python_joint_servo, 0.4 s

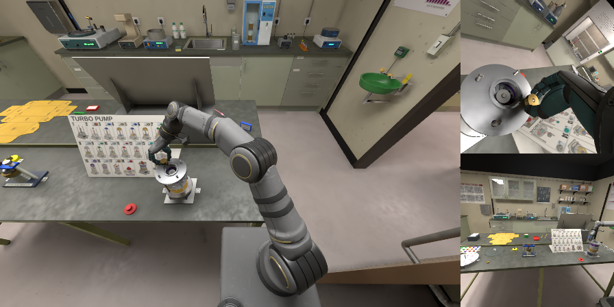R joints -27 45 24 59 23 69 -80, 390 427 199, -2 4 -100, -45 89 5, 22, tips 13 21 104, 20 56 105, 6 56 106. Torso joints 569. Base. Head 0 50. Camera 17 160 687, 64 0 -77, 0 -100 0
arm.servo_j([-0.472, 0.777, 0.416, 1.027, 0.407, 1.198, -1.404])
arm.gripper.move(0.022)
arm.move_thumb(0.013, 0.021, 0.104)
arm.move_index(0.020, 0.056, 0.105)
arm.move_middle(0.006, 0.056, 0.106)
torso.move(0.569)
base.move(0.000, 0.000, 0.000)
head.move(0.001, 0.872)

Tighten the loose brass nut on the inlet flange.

arm.servo_j([-0.462, 0.723, 0.406, 1.117, 0.425, 1.111, -1.355])
arm.gripper.move(0.006)
arm.move_thumb(0.014, 0.034, 0.101)
arm.move_index(0.019, 0.050, 0.104)
arm.move_middle(0.005, 0.050, 0.103)
